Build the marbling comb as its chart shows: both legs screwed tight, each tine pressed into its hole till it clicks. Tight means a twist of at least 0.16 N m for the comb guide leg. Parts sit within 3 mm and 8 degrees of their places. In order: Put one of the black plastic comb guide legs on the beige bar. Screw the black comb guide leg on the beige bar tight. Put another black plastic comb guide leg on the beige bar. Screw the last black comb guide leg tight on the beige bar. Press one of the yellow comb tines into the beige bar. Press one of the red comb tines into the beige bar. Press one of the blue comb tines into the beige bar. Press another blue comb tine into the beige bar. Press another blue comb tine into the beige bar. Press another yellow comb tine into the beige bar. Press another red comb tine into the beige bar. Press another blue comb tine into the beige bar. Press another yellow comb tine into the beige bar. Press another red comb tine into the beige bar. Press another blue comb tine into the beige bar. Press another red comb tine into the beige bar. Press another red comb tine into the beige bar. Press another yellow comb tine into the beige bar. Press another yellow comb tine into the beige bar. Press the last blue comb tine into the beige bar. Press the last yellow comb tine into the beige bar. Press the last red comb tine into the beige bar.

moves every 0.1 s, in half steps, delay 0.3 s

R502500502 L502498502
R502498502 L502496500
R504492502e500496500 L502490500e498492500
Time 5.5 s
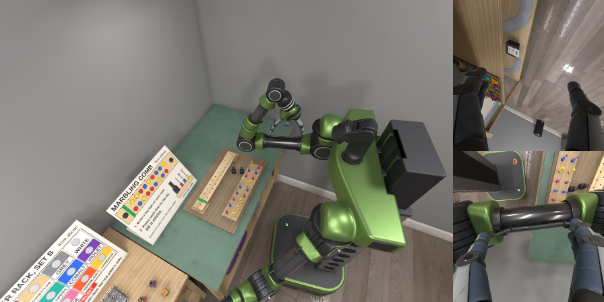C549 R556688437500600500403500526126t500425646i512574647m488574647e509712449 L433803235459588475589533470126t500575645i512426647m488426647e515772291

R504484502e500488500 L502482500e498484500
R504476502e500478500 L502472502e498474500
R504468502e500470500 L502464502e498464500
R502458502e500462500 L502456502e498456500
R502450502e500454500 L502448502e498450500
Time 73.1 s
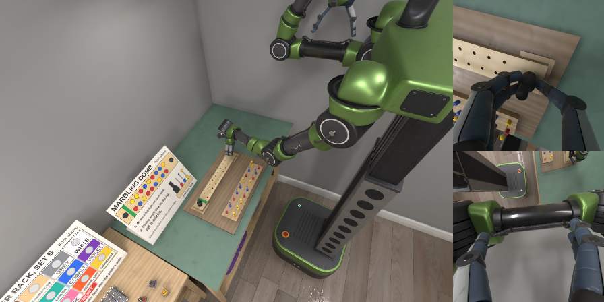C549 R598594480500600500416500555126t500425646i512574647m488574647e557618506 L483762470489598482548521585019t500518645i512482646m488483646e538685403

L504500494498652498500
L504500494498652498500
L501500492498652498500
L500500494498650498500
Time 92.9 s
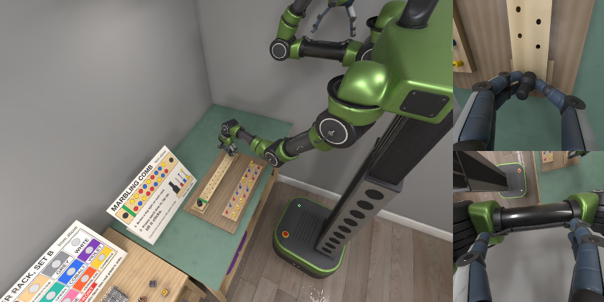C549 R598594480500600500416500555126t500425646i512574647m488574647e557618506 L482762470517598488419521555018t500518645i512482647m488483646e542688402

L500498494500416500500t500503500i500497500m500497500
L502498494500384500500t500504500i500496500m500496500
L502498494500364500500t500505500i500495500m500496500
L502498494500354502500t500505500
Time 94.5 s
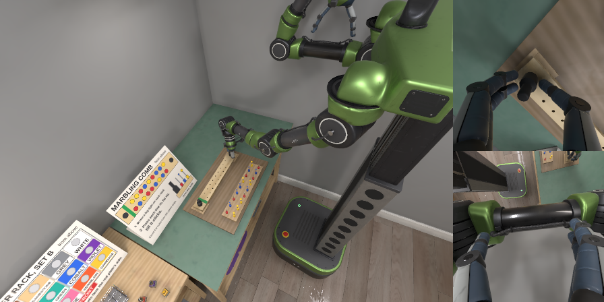C549 R598594480500600500416500555126t500425646i512574647m488574647e557618506 L483762470491598519542522412033t500525645i512475647m488476647e535679411

L504498500500350498500
L504498502500348498500
L502498502500348500500
L502496502502348500500
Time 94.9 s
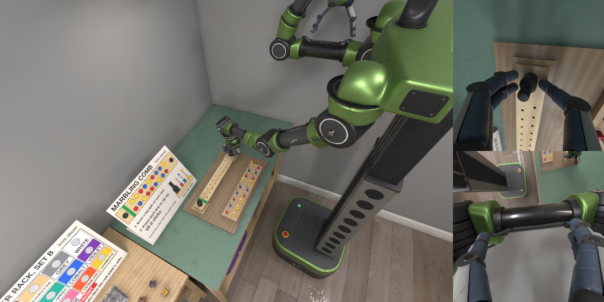C549 R598594480500600500416500555126t500425646i512574647m488574647e557618506 L483762470479598506593522471033t500525645i512475647m488476647e533679410

L500498500502350500500
L500498502502350500500
L500498502502350500500
L498498502502350500500
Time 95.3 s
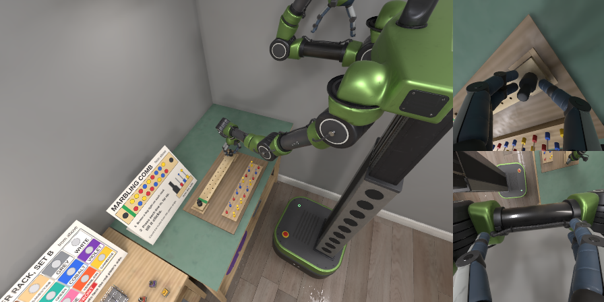C549 R598594480500600500416500555126t500425646i512574647m488574647e557618506 L483762470481598489584522549033t500525645i512475647m488476647e536683406

L498498500502350500500
L498498500502354502500
L498498500504374502500
L500498500504398502500
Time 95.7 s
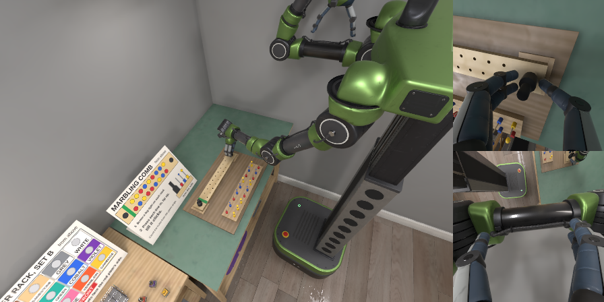C549 R598594480500600500416500555126t500425646i512574647m488574647e557618506 L482762470496598478521522595033t500525645i512475647m488476647e538686403

L500498500502436502500
hold
hold
L502498498500496500500
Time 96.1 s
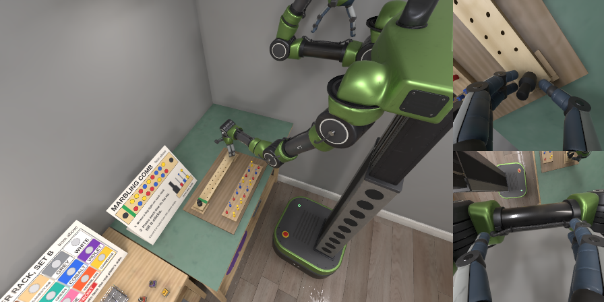C549 R598594480500600500416500555126t500425646i512574647m488574647e557618506 L482762471508598481462521590033t500525645i512475647m488476647e541688401

hold
hold
hold
Lt500495500i500506500m500506500
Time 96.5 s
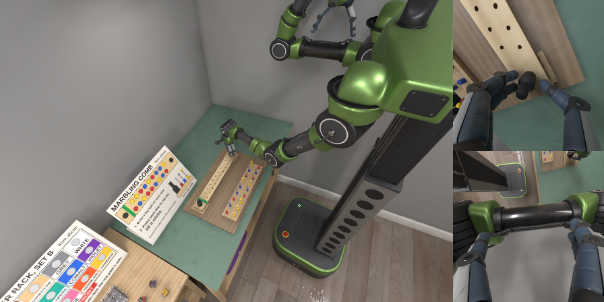C549 R598594480500600500416500555126t500425646i512574647m488574647e557618506 L482762471509598481457521588033t500525645i512475647m488476647e541688401

hold
Lt500495500i500506500m500506500
Lt500495500i500506500m500506500
Lt500495500i500501500m500501500
Lt500497499i500503499m500503499
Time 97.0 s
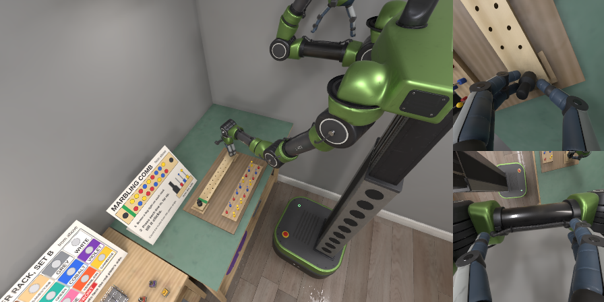C549 R598594480500600500416500555126t500425646i512574647m488574647e557618506 L482762471509598481457521588023t500521646i512481647m488481647e541688401

Lt500493497i500507497m500507497
Lt500488495i500511496m500511496
L502500498500514500500t500488495i500511496m500511496
L502500500500538500500t500488495i500511496m500511496
L504502498500572500500
L506500498500610500500
L508500497500638500500
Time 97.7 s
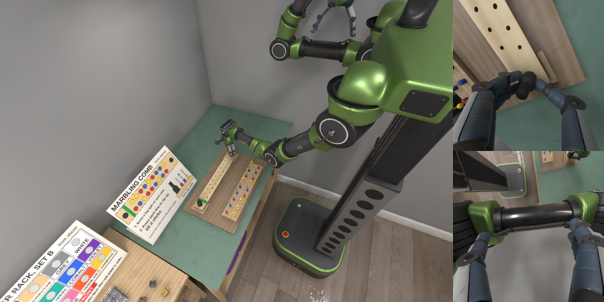C549 R598594480500600500416500555126t500425646i512574647m488574647e557618506 L482762471508598481463521590019t500518645i512482647m488482646e541688401

L508500497500654500500
L508500497502660498500
L506500496502662498500
L506500494502662496500
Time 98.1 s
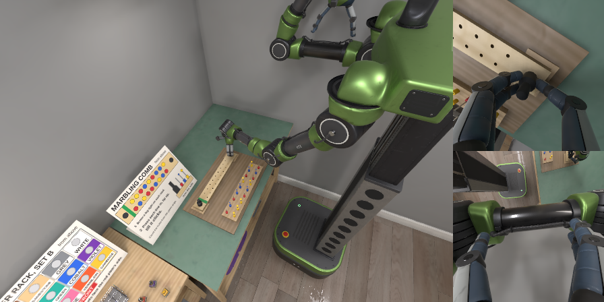C549 R598594480500600500416500555126t500425646i512574647m488574647e557618506 L483762470494598479526522594019t500519645i512483646m488483646e539686403

L504500494500662498500
L504500494500662498500
L501500492498662498500
L501500492498662498500
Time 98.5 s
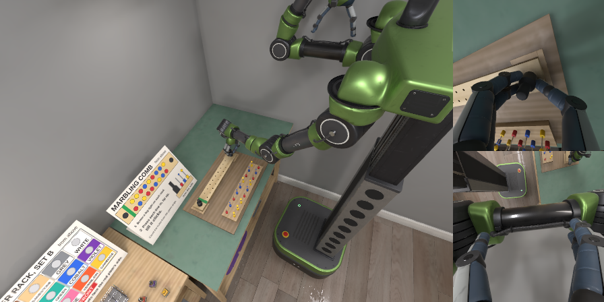C549 R598594480500600500416500555126t500425646i512574647m488574647e557618506 L483763470480598492589522540018t500518644i512483646m488483646e536683406

L499500492498660498500
L499500492498660500500
L498500494496662500500
L498500494496662502500
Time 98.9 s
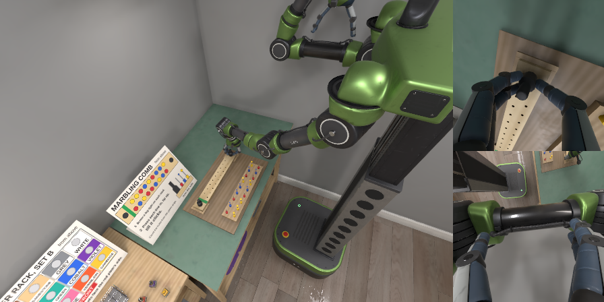C549 R598594480500600500416500555126t500425646i512574647m488574647e557618506 L483763470480598509591522466018t500518644i512483646m488483646e534680408

L498498496496662502500
L496500498498662502500
L496500498498662502500
L498500500498664502500
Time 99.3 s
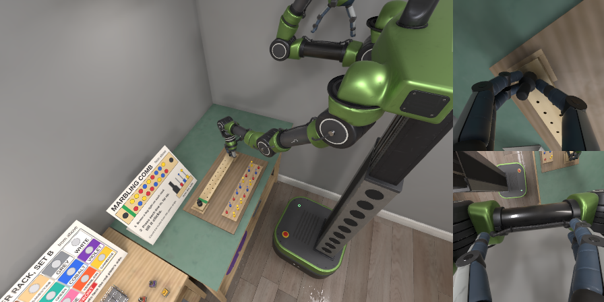C549 R598594480500600500416500555126t500425646i512574647m488574647e557618506 L482763469496597522522522405018t500519644i512483646m488483646e535679410

L498500500498664504500
L498500502498664504500
L500500502500662504500
L500500504500662504500
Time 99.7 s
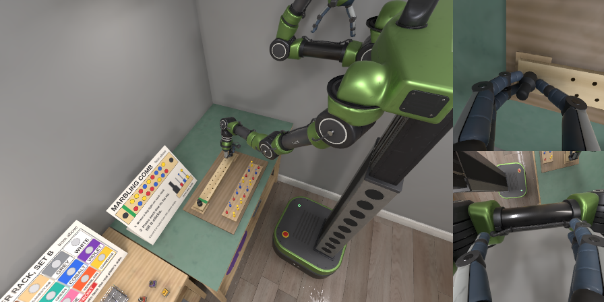C549 R598594480500600500416500555126t500425646i512574647m488574647e557618506 L482763469514597517440522423018t500519644i512483646m488483646e538682408

L502500504500662502500
L502500504502650504500
L502500502502626502500
L502500502502590502500
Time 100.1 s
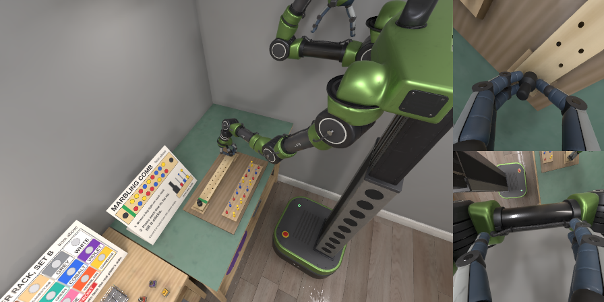C549 R598594480500600500416500555126t500425646i512574647m488574647e557618506 L482763470522598500402522498018t500519644i512483646m488484646e541686405

L500500500502552502500
hold
hold
hold
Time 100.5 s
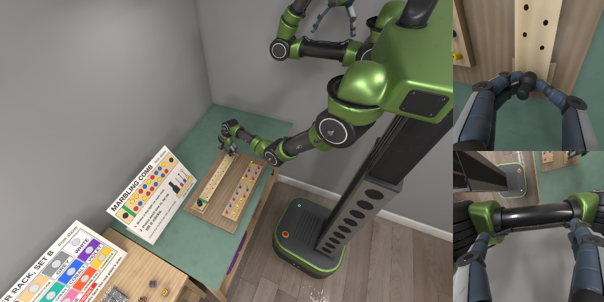C549 R598594480500600500416500555126t500425646i512574647m488574647e557618506 L482763470518598488417521552018t500519644i512483646m488484646e542687403

hold
L502498498500502500500t500491497i500507498m500507498
Lt500497499i500503499m500503499
L500498498500482500500t500501500i500499500m500499500
L500498496500454500500t500502500i500498500m500498500
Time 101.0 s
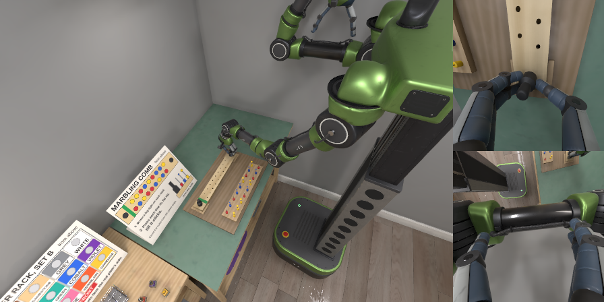C549 R598594480500600500416500555126t500425646i512574647m488574647e557618506 L482763470517598488419521555018t500519644i512483646m488483646e542688402

L500498494500416500500t500503500i500497500m500497500
L502498494500384500500t500504500i500496500m500497500
L502498494500364500500
L502498494500354502500i500497500m500497500
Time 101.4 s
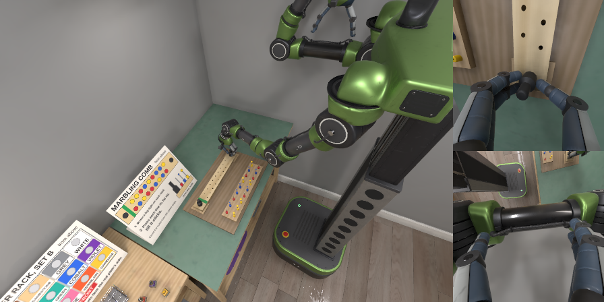C549 R598594480500600500416500555126t500425646i512574647m488574647e557618506 L482763470519598490413521544023t500521645i512481646m488481647e542688402

L500498494500350502500i500498500m500497500
L502498494498350502500t500501501
L502498496498350502500i500499500
L504496496498350502500m500499500
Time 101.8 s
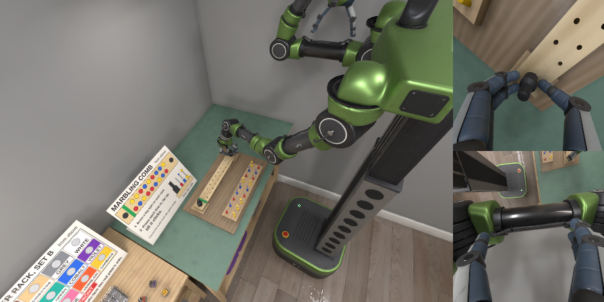C549 R598594480500600500416500555126t500425646i512574647m488574647e557618506 L482763469521598508409522466030t500524645i512477646m488477647e541685405

L506498494498350500500
L506496496500350500500
L506498496500350500500
L506496498498350500500
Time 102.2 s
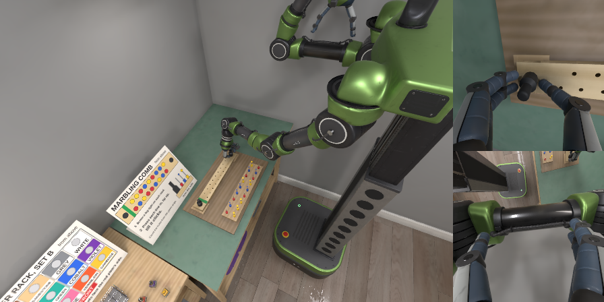C549 R598594480500600500416500555126t500425646i512574647m488574647e557618506 L482763470508598520463522409032t500525646i512476647m488476647e538682409

L506498498498350498500
L506496498500350498500
L506498500500350498500
L506498500500350498500
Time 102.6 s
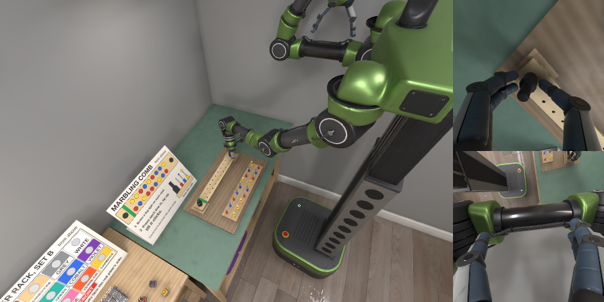C549 R598594480500600500416500555126t500425646i512574647m488574647e557618506 L483763470490598519542522412032t500525646i512476647m488476647e535679411

L504498502500348498500
L504498500502348498500
L502498502502348498500
L502498502502350500500
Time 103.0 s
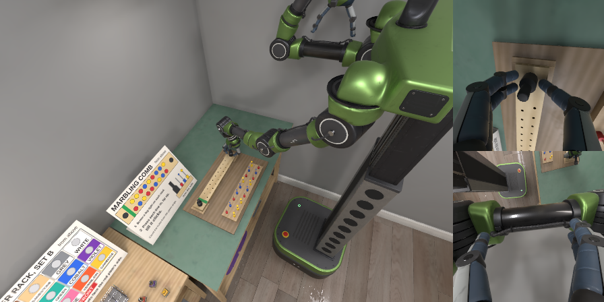C549 R598594480500600500416500555126t500425646i512574647m488574647e557618506 L483763470479598506593522471032t500525646i512476647m488476647e534679410

L500498502502350500500
L500498502502350500500
L498498500502350500500
L498498500502350500500
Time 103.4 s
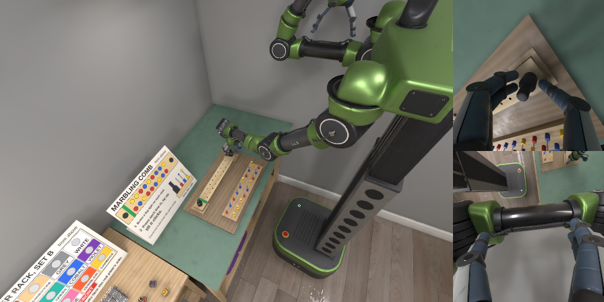C549 R598594480500600500416500555126t500425646i512574647m488574647e557618506 L483763470481598489584522549032t500525646i512476647m488476647e535683406

L498498500502350500500
L498498500502354500500
L498498500502372502500
L500498500502398502500
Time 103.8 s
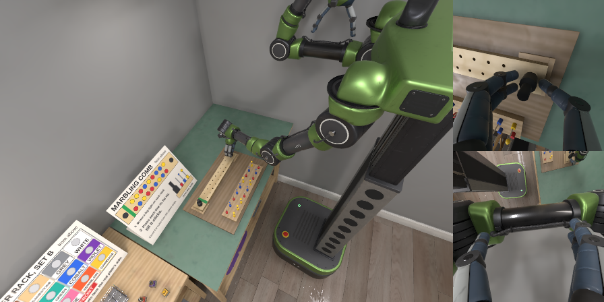C549 R598594480500600500416500555126t500425646i512574647m488574647e557618506 L482763470496598479521522595032t500525646i512476647m488476647e539686403

L500498500502436502500
L502498500
hold
hold
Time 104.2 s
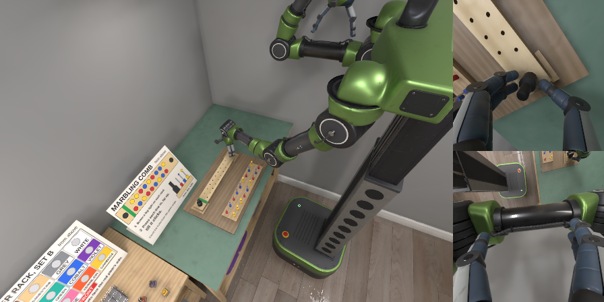C549 R598594480500600500416500555126t500425646i512574647m488574647e557618506 L482763470508598481462521590032t500525646i512476647m488476647e541688402

L502498498
hold
Lt500495500i500505500m500505500
hold
Lt500495500i500505500m500505500
Lt500495500i500505500m500505500
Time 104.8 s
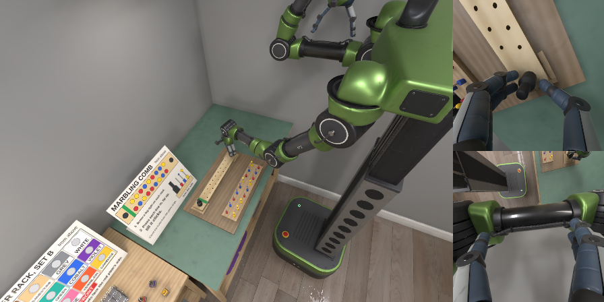C549 R598594480500600500416500555126t500425646i512574647m488574647e557618506 L482763471509598481457521588032t500525646i512476647m488476647e541688401

Lt500499500i500502500m500505500
Lt500498500m500501500
Lt500489496i500508497m500507497
Lt500480491i500515494m500514494
Lt500474487i500520492m500519492
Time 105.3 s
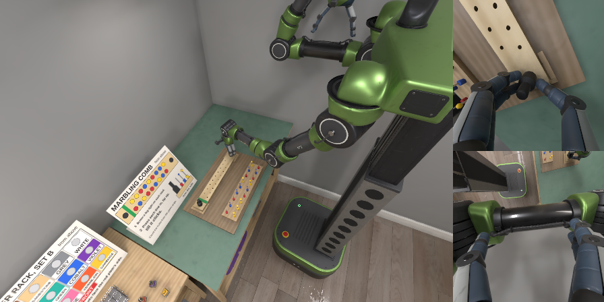C549 R598594480500600500416500555126t500425646i512574647m488574647e557618506 L482762471509598481458521588021t500520646i512481647m488482647e541688401

hold
L502498498500512500500m500519492
L504498498500534500500t500477489
L506498498500570500500
L508498497500606500500
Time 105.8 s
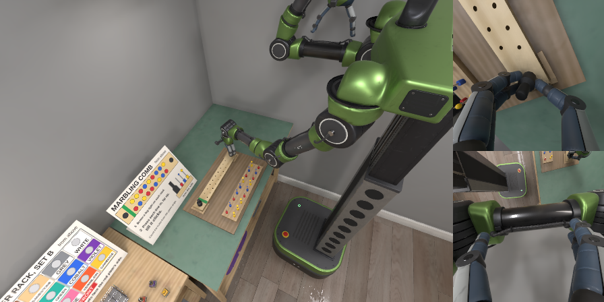C549 R598594480500600500416500555126t500425646i512574647m488574647e557618506 L482763471509598481458521589018t500518644i512482646m488482646e541688401

L508498497500636500500
L508498495500650498500
L508498495500658498500
L507498493502658498500
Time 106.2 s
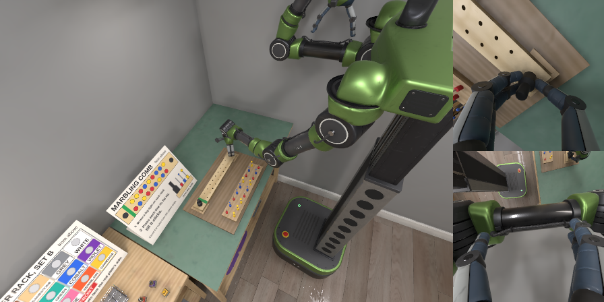C549 R598594480500600500416500555126t500425646i512574647m488574647e557618506 L482763471501598479494521597018t500518645i512483646m488483646e540687402

L506498494502660498500
L506498494500660498500
L504498494500646498500
L504498494498622498500
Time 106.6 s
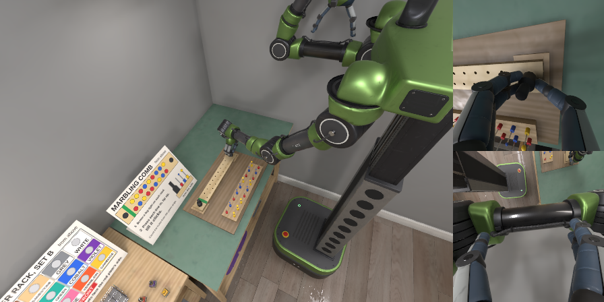C549 R598594480500600500416500555126t500425646i512574647m488574647e557618506 L483763470483598487576522561018t500518644i512483646m488482646e537684404

L504498496498588496500
L504498498498552498500
hold
hold
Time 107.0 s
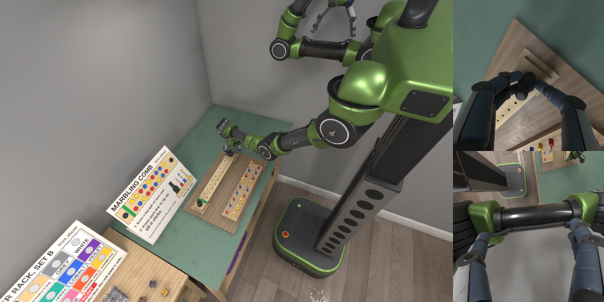C549 R598594480500600500416500555126t500425646i512574647m488574647e557618506 L483763470479598501598521496018t500517644i512483646m488482646e534681408

hold
hold
L502498498500512500500i500520492m500521491
L502498498500524500500
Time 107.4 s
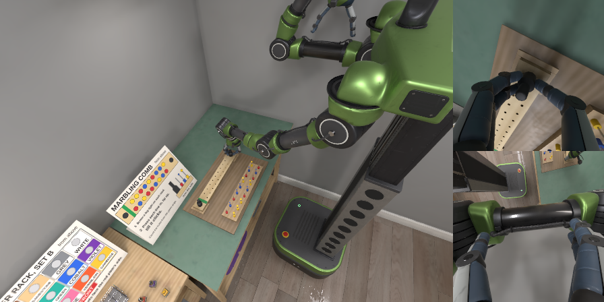C549 R598594480500600500416500555126t500425646i512574647m488574647e557618506 L483763470479598503597521486018t500517644i512483646m488482646e534680409

L502498498500536500500t500476489m500522491
L502498498500540500500
L502498498500542500500
L502498498500542500500
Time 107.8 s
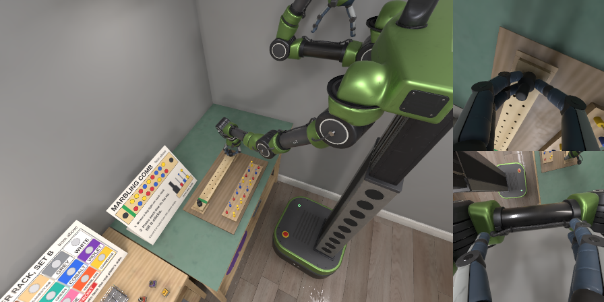C549 R598594480500600500416500555126t500425646i512574647m488574647e557618506 L483763470480598505595521477018t500517644i512483646m488482646e533680409

L500498498500542500500
L500498498500542500500
L500498498500542500500
L502498498500540502500
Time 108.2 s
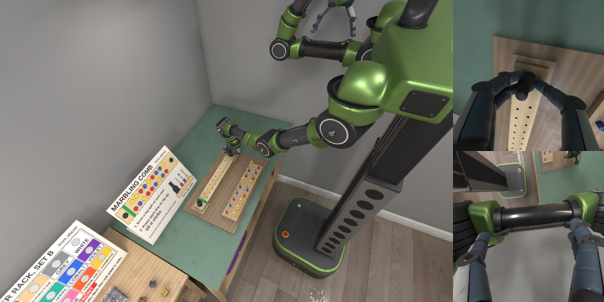C549 R598594480500600500416500555126t500425646i512574647m488574647e557618506 L483763469482598509588520456018t500517644i512482646m488483646e533679410

L502498498500534502500i500522491m500520491
L502498500500526502500
L504498500500520500500
L504498500500518500500
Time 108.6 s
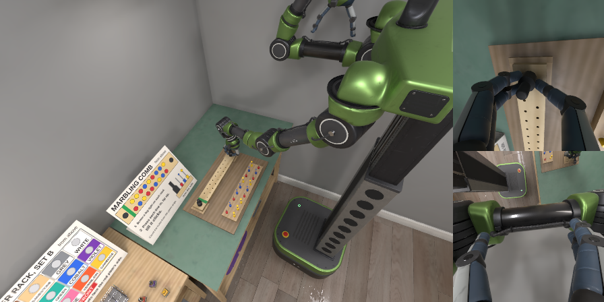C549 R598594480500600500416500555126t500425646i512574647m488574647e557618506 L483763469484598513576521439017t500517644i512482646m488484646e533679410

L504498500500516500500
L504498500500516502500
L504498500500516502500
L504498500500516502500
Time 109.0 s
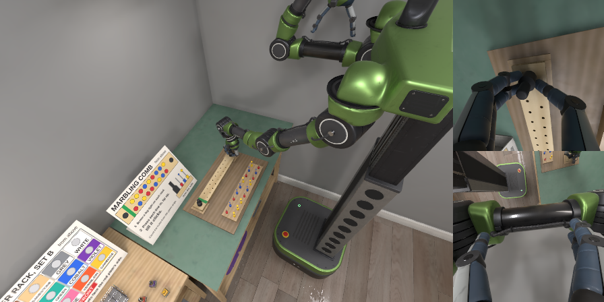C549 R598594480500600500416500555126t500425646i512574647m488574647e557618506 L483763469486598515570521432017t500517644i512482646m488485646e533678411

L504498500500516500500
L504498500500516500500
L504498500500516500500
L504498500500516500500i500523490m500518493
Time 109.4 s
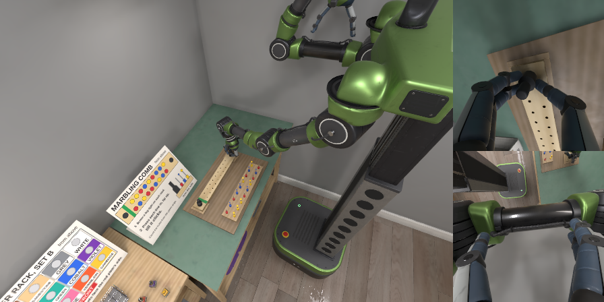C549 R598594480500600500416500555126t500425646i512574647m488574647e557618506 L483763469486598516565521427017t500517644i512482646m488485646e534679411

L504498500500516502500
L506498500500516502500
L504498498500496500500
hold
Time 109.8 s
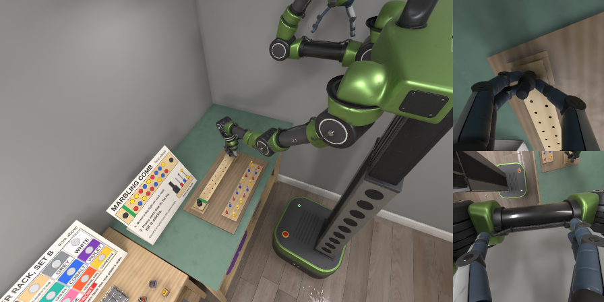C549 R597594480500600500416500555126t500425646i512574647m488574647e557618506 L482763469488598517559521422016t500517644i512482646m488486645e533678411

hold
hold
hold
Lt500487495i500514495m500509496
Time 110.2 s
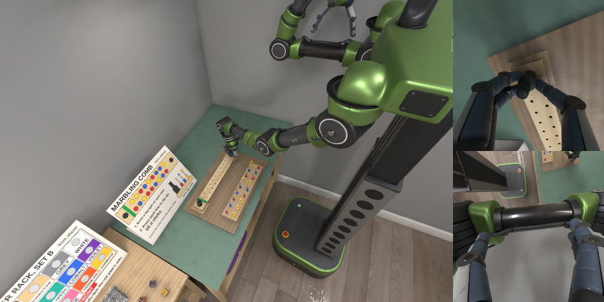C549 R598594480500600500416500555126t500425646i512574647m488574647e557618506 L482763469488598516561521423016t500517644i512482646m488486646e533678411

Lt500499500i500501500m500501500
Lt500501500i500499500m500499500
Lt500502500i500498500m500498500
Lt500503500i500497500m500497500
Lt500506500i500496500m500493500
Li500496499m500491500
Lm500492500
Lt500502501i500499500m500497501
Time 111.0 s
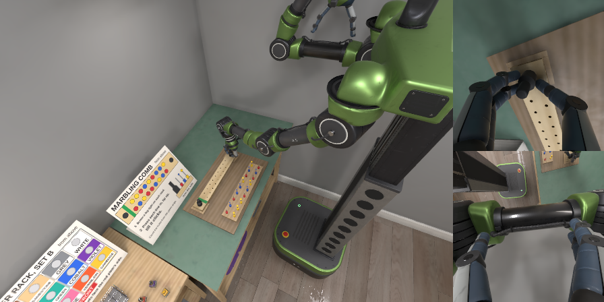C549 R598594480500600500416500555126t500425646i512574647m488574647e557618506 L483763469488598516561520423024t500521645i512478647m488482646e533678411

hold
L502498498500498500500
L504496500500494502500
L504490502500474502500
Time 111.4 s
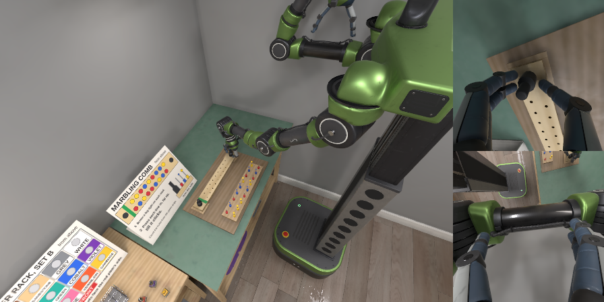C549 R598594480500600500416500555126t500425646i512574647m488574647e557618506 L483763469488598516561520423034t500526645i512475647m488474647e533678411

L506480504500440502500
L504464502500408500500
L504446500500388500500
L506432498500380498500
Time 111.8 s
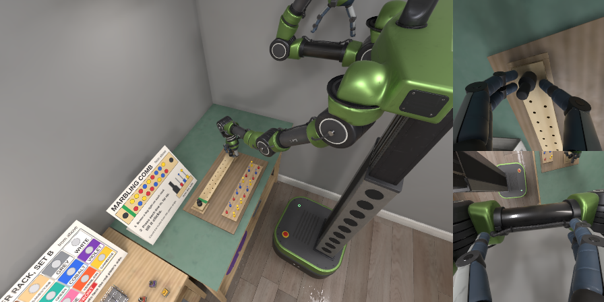C549 R598594480500600500416500555126t500425646i512574647m488574647e557618506 L483762469485598515569521431034t500526646i512475647m488475647e534679410

L511420491500378494500
L525426482501376492500
L546442468503376490500
L565464455505376490500
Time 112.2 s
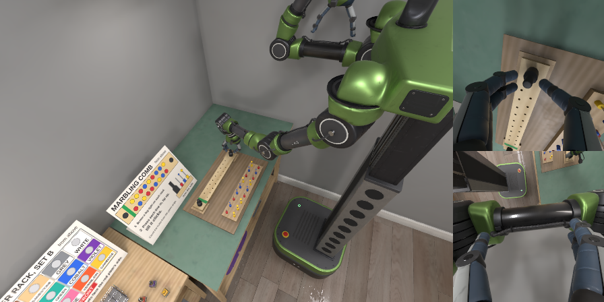C549 R598594480500600500416500555126t500425646i512574647m488574647e557618506 L483753469479598503597521485034t500526646i512475647m488475647e536682407

L576482446505376490500
L580492441507376489500
L582496441509376491500
L582500441511376493500
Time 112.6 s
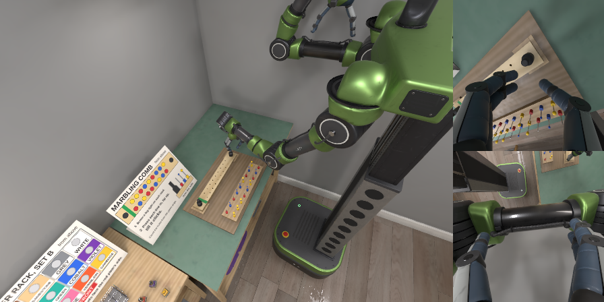C549 R598594480500600500416500555126t500425646i512574647m488574647e557618506 L490745465485599494589516542034t500526646i512475647m488475647e541688399

L582502443512376495500
L578510446512380495500
L569520454512388497500
L553530464512402499500
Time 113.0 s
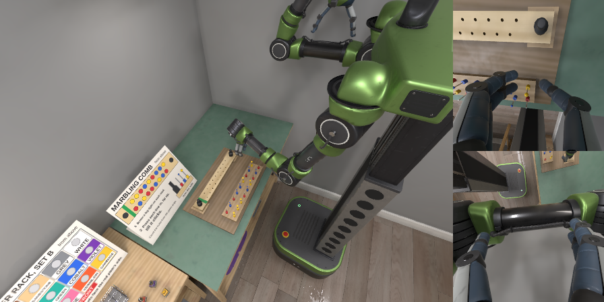C549 R598594480500600500416500555126t500425646i512574647m488574647e557618506 L504745454496600491535509593034t500526646i512475647m488475647e559700380

L534534477512420503500
L519530486510442503500
hold
L504510498504486502500
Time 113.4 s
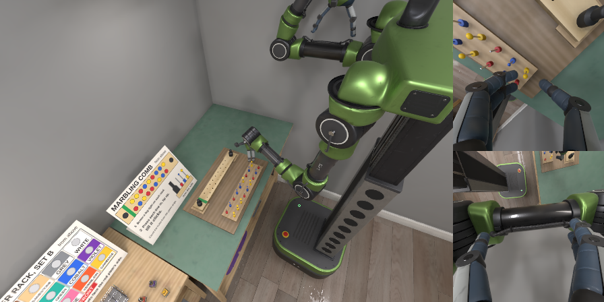C549 R598594480500600500416500555126t500425646i512574647m488574647e557618506 L513749448501600497479503598034t500526646i512475647m488475647e572703367

hold
hold
hold
L502516498500498500500t500496500i500504500m500504500
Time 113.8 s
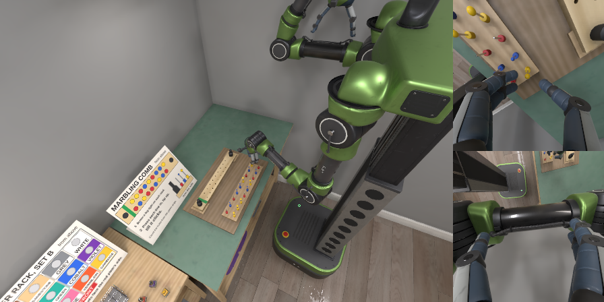C549 R598594480500600500416500555126t500425646i512574647m488574647e557618506 L514752448500600500465500594034t500526646i512475647m488475647e574703364

L502534498t500495500i500505500m500506500
L502556498t500495500i500505500m500506500
L500564498t500495500i500505500m500506500
L500560498t500495500i500505500m500505500
